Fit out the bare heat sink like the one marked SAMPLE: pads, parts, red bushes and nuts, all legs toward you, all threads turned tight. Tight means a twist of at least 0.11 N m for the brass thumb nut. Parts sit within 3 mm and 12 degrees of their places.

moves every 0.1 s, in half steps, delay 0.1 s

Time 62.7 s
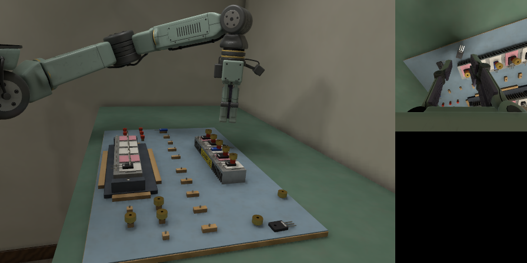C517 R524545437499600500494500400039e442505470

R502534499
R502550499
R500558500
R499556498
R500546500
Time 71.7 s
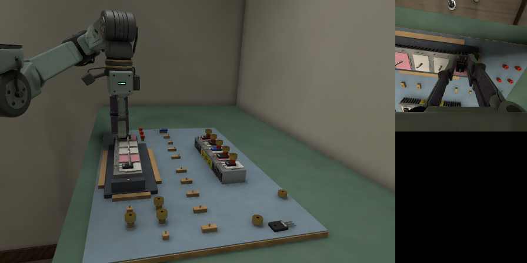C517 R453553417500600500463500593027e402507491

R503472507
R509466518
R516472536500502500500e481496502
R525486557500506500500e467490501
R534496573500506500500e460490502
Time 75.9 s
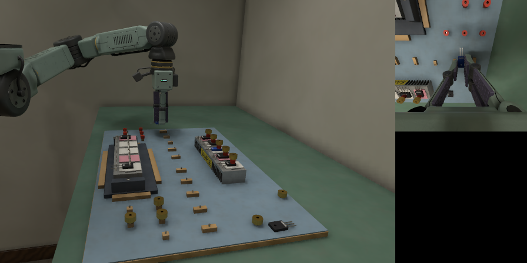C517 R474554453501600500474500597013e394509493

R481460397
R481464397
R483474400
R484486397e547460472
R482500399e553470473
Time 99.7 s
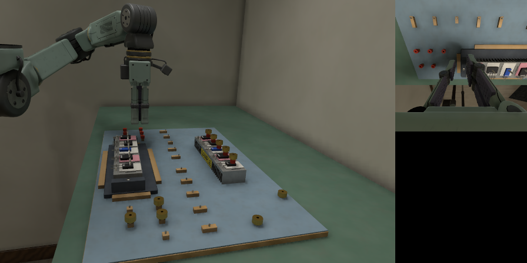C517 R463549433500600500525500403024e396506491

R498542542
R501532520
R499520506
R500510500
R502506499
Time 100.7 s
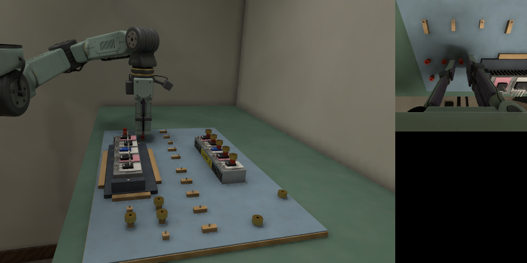C517 R462560444500600500526500403024e389514494

R499518498
R499516498
R500510500
hold
hold
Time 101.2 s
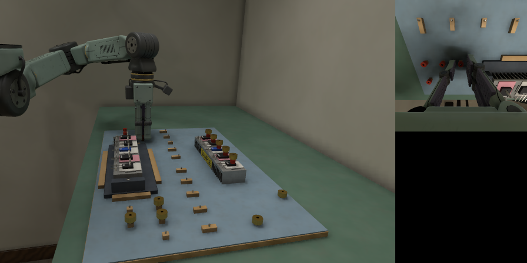C517 R462563444500600500526500403024e388515494

R500500500500500500484
hold
hold
hold
hold
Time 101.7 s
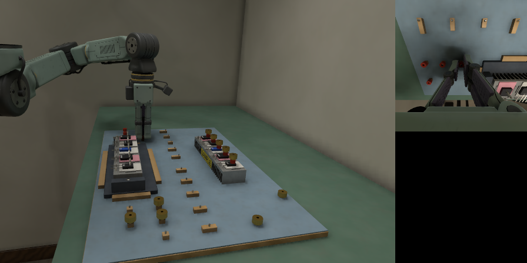C517 R462563444500600500526500403010e388515494

hold
R500498500500500500497
R500488500
R500472497
R497454484
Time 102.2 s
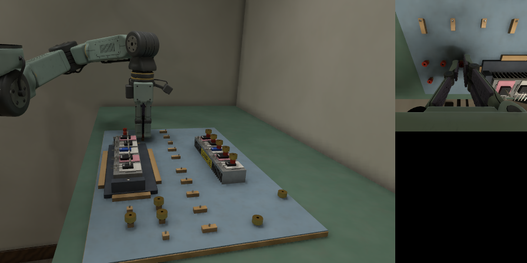C517 R462562444500600500526500403009e388515494

R494440467
R489436442
R487444423
R485466415
R486488419
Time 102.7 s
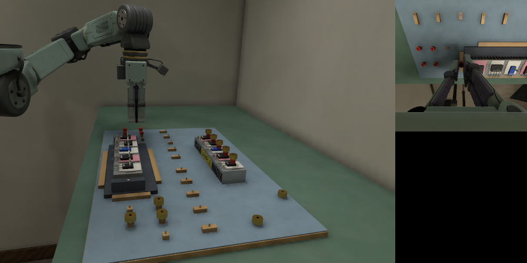C517 R460547430500600500525500403009e394504491

R489506439
R493514459e526496494
R498512481e514504499
R499508496e504506502
hold
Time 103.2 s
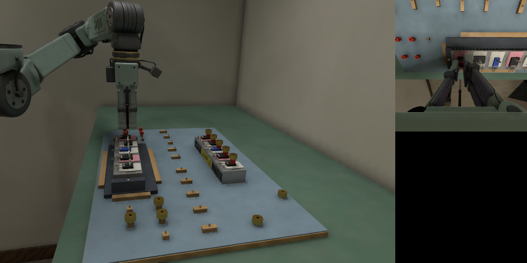C517 R458548418500600500526500403009e402499488

hold
hold
R500502500
R500506500
R500510500
R500512500
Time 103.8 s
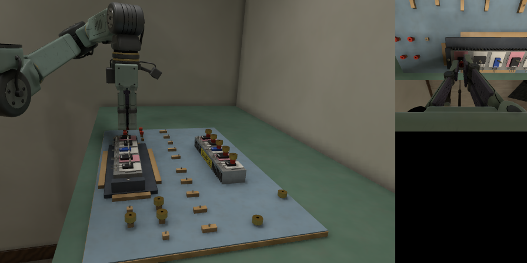C517 R457549419500600500526500403009e402500489

R500512500
R500510500
R500510500
R500510500
R500510500
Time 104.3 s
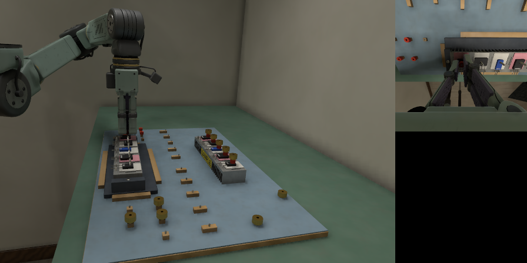C517 R457552419500600500525500403009e402501489

R500506500
hold
hold
R500500500500500500510
hold
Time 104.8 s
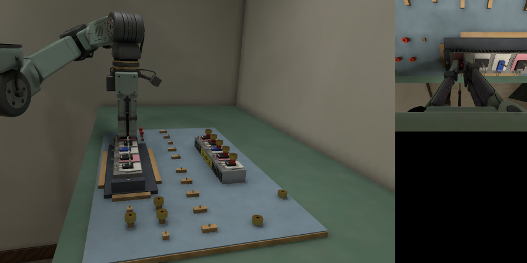C517 R457554419500600500525500403009e402502489

hold
hold
R500494500
R500482500
R498470507
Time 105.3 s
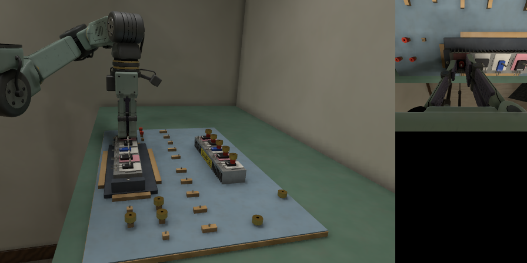C517 R457553419500600500525500403019e402502489

R492464519
R487472539500500500505
R481490562
R476512579
R472532587e402526510
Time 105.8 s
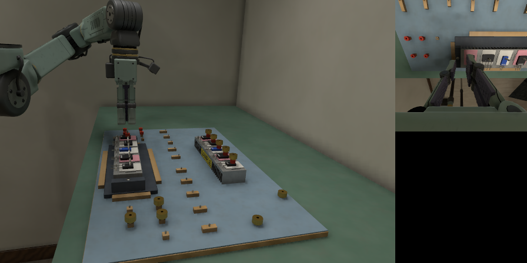C517 R455547427500600500526500403024e393503491

R471544585e404524503
R473548581
R481542562
R487530539
R492518519
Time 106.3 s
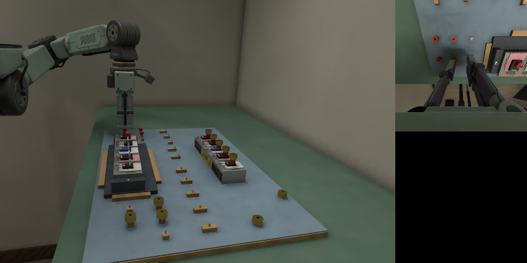C517 R449557448500600499526499403024e372512493

R498508507
R500504503
hold
hold
hold
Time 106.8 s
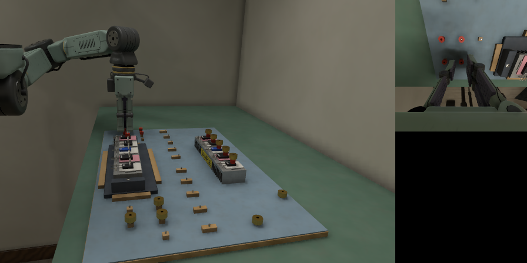C517 R448560451500600500526500403024e369514493

R502508499
R502514499
R500518500
R500514500
R500508500
R500504500
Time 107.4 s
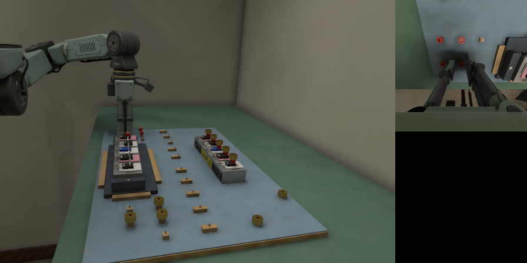C517 R448563450500600500526500403024e369516493

hold
hold
R500500500500500500484
hold
hold
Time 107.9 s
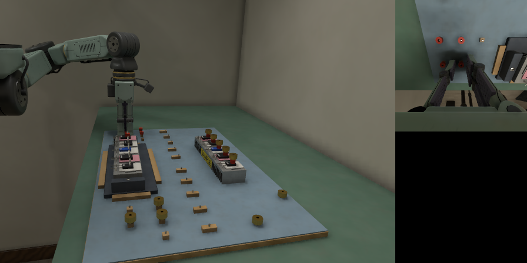C517 R448563450500600500526500403022e369516493

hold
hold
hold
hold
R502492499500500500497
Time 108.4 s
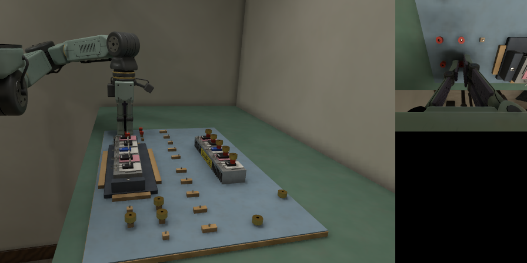C517 R448563450499600500526500403009e369516493

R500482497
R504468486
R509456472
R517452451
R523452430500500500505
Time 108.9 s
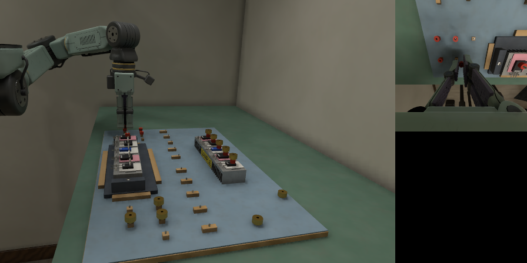C517 R449556446500600500526500403010e372512493

R527456416
R529462409
R530476406
R528490408e588464478
R526502415e598496485
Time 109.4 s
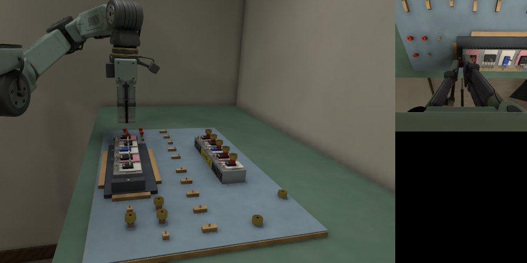C517 R456546423499600501526501403009e392497489

R524510424e593508484
R519512444e567502484
R511510466
R505506483
R502506496
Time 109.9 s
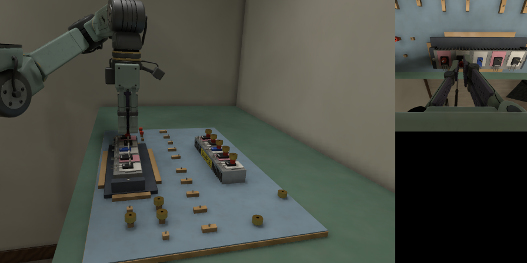C517 R460548407500600500526500403009e412495484

hold
hold
hold
R500502500
R498504501
R497508500
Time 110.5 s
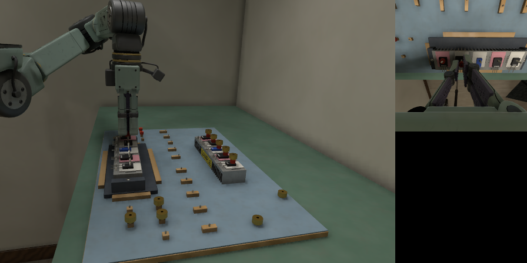C517 R460549407500600500526500403009e412495484

R498510501
R500512500
R500512500
R500510500
R500510500
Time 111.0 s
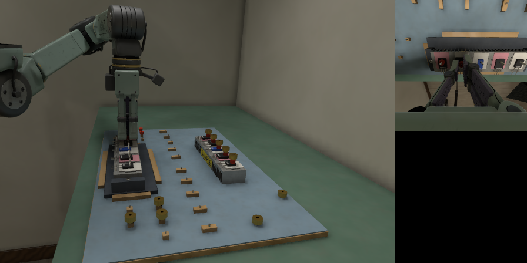C517 R460552408500600500526500403009e412496484

R500510500
R500508500
R500504500
R500502500
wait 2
R500502500500500500510
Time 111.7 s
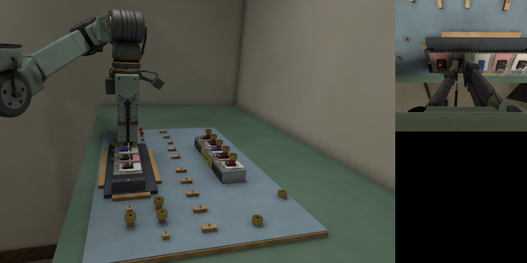C517 R460554408500600500526500403009e412497484

hold
hold
hold
hold
hold
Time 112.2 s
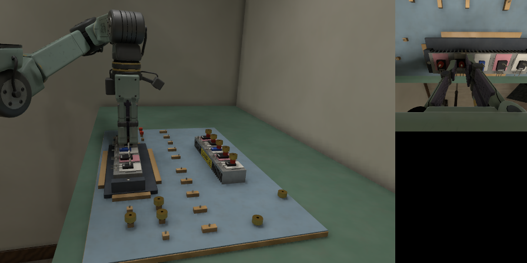C517 R460554408500600500526500403019e412497484

R500492500
R500480500
R499470508
R499464521
R498470542500500500505
R499484568
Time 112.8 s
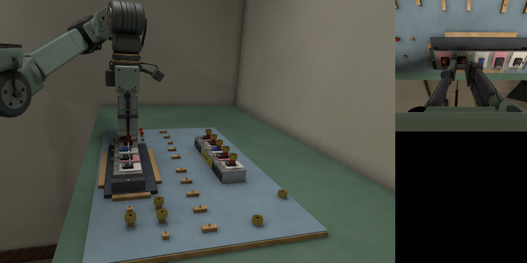C517 R460548409500600500526500403019e410495485

R498498587
R497506595
R497516595e439548524
R498530599e431536517
R497544595e428514507
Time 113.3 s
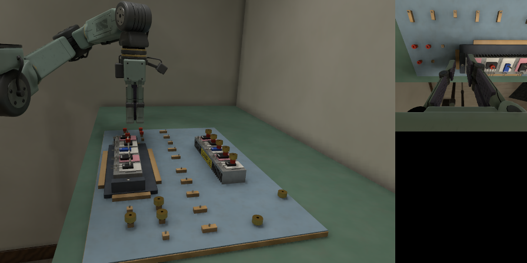C517 R460547432500600499526499403024e394504491

R498550589e437516505
R498544571e457528507
R499532550
R499518527
R500508510
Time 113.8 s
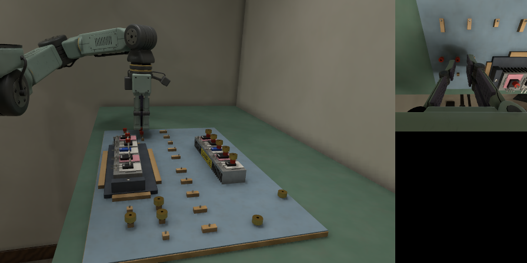C517 R460558452500600499526500403024e380511493

R501504502
hold
hold
hold
R499508498
R499516498
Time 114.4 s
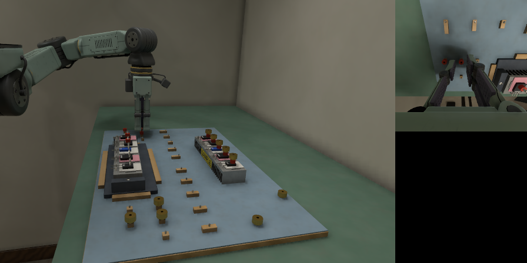C517 R460560454500600500526500403024e380512494

R500518500
R502514499
R502510499
hold
hold
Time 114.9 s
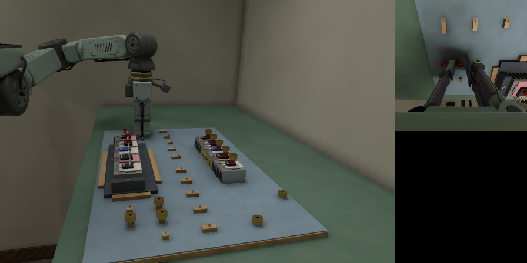C517 R460563453500600500526500403024e380513494

R498500501500500500484
hold
R500500500
hold
hold
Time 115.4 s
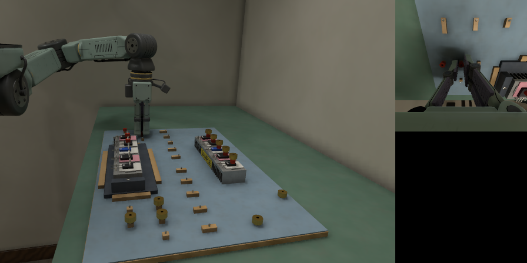C517 R460563453500600500526500403010e380513494

hold
R500498500500500500497
R500492500
R500484497
R502472483
R504462466
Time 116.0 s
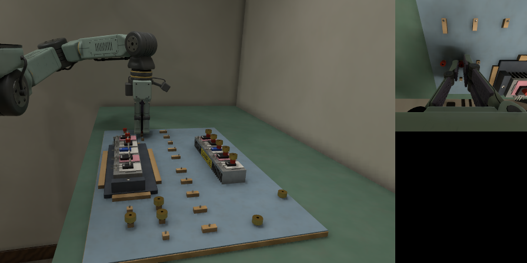C517 R460562453500600500526500403010e380512494

R506458444
R507456422
R507458410
R507458401
R507466401
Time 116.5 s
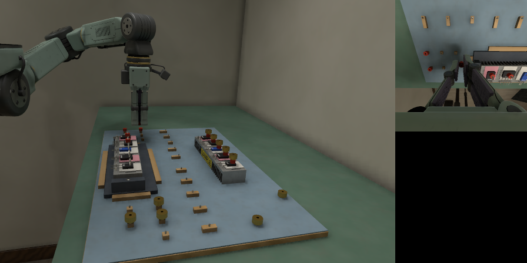C517 R461551437500600501526501403010e390502491

R507474401e572464475
R507488401e589494479
R507500401e594500476
R508510408e588498472
R507514420e585510472
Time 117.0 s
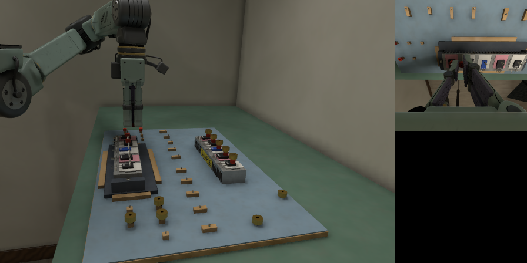C517 R462545410500600501525501403009e411495484

R505514439e566514477
R504512461e539506484
R502508483
hold
R500504500
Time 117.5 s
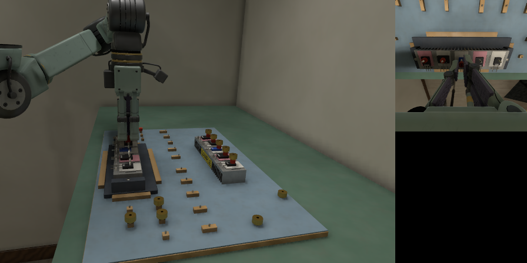C517 R463548396500600500526500403009e426496478

hold
hold
hold
R500502500
R500506500
R498510501
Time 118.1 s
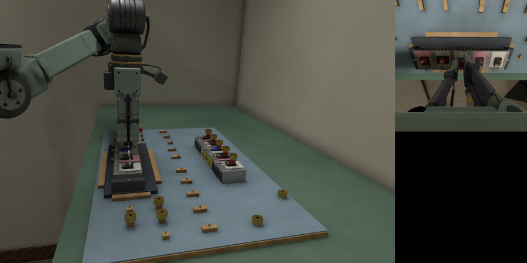C517 R463549396500600500526500403009e426496478

R498510501
R500510500
R500510500
R500510500
R500510500
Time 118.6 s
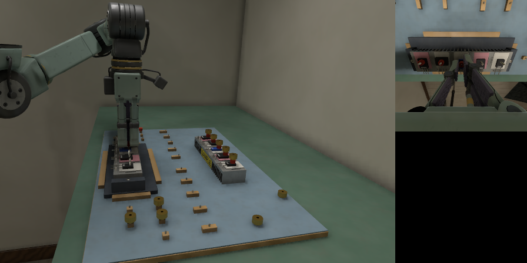C517 R463552396500600500526500403009e426497478

R500508500
R500506500
R500504500
hold
hold
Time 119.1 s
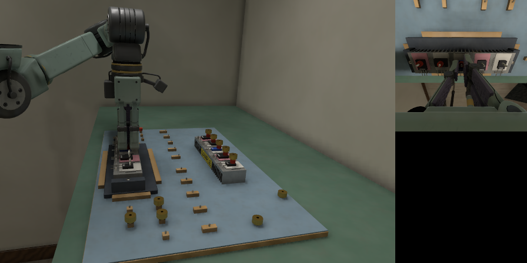C517 R463554396500600500526500403009e426498479

hold
R500500500500500500509
hold
hold
hold
hold
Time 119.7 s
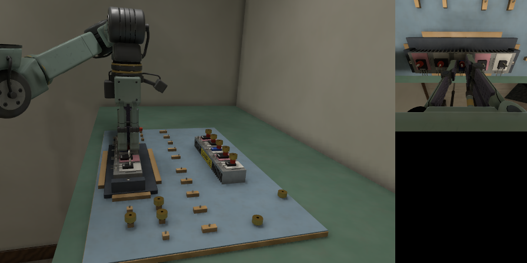C517 R463554396500600500526500403019e426498479

hold
R500492500
R500480500
R499470508
R494464521
R487470541500500500506
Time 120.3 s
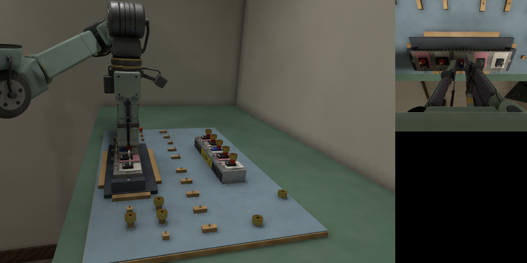C517 R463550397500600500525500403019e425496479

R480484565
R476496581e427538544
R472500590e419546543
R472502592e409540537
R472506595e394516524
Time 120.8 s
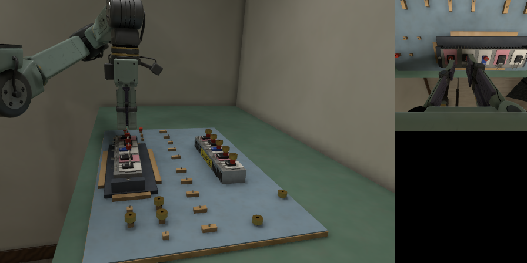C517 R458546414500600499526499403025e408503488

R472512592e390506514
R472522592e389500505
R473530591e402516503
R473538594e402516497
R472540590e407512490
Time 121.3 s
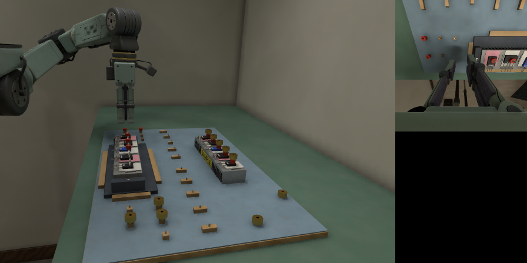C517 R451550439500600499525499403025e380507492

R474536585e423518491
R480526568
R488518546
R492512525
R498506510
